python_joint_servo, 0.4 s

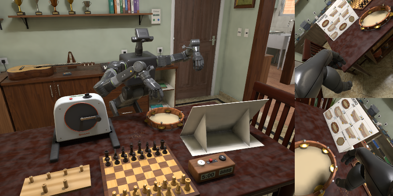R joints 85 40 -50 98 64 -88 25, 587 -179 951, 1 0 -100, 93 36 1, 49, tips 15 15 125, 24 79 126, 6 79 125, -10 41 66, -22 39 60. L joints 110 100 -64 124 108 -83 4, 344 383 1010, 0 0 -100, -91 42 -1, 52, tips 15 -14 124, 21 -80 126, 4 -80 125, -13 -81 122, -28 -83 109. Torso joints 174. Base. Camera 1572 -826 1450, -79 47 -38, 52 86 -2
right.servo_j([1.488, 0.699, -0.865, 1.708, 1.114, -1.538, 0.444])
right.gripper.move(0.049)
right.move_thumb(0.015, 0.015, 0.125)
right.move_index(0.024, 0.079, 0.126)
right.move_middle(0.006, 0.079, 0.125)
right.move_ring(-0.010, 0.041, 0.066)
right.move_little(-0.022, 0.039, 0.060)
left.servo_j([1.928, 1.745, -1.114, 2.163, 1.887, -1.455, 0.062])
left.gripper.move(0.052)
left.move_thumb(0.015, -0.014, 0.124)
left.move_index(0.021, -0.080, 0.126)
left.move_middle(0.004, -0.080, 0.125)
left.move_ring(-0.013, -0.081, 0.122)
left.move_little(-0.028, -0.083, 0.109)
torso.move(0.174)
base.move(0.000, 0.000, 0.000)

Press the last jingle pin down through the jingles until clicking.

right.servo_j([1.524, 0.708, -0.854, 1.793, 1.106, -1.641, 0.584])
right.gripper.move(0.062)
right.move_thumb(0.015, 0.008, 0.124)
right.move_index(0.024, 0.085, 0.125)
right.move_middle(0.006, 0.086, 0.125)
right.move_little(-0.021, 0.039, 0.059)
left.servo_j([1.927, 1.745, -1.115, 2.162, 1.886, -1.454, 0.062])
left.move_thumb(0.015, -0.013, 0.124)
